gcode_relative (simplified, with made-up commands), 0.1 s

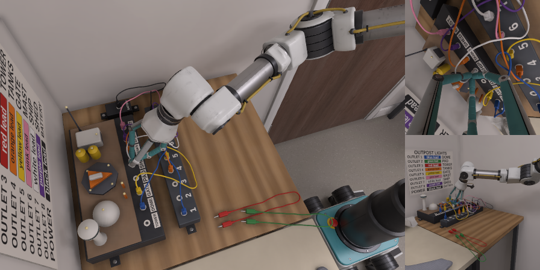R 786 -334 89, 50 -5 -86, -34 91 -25, 0, tips 0 -7 199, 3 2 198, -7 3 199. Base. Camera 755 39 802, -20 -47 -86, -95 32 5

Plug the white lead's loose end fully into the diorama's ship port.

G91 G1 X-0.7 Y0.0 Z-2.2
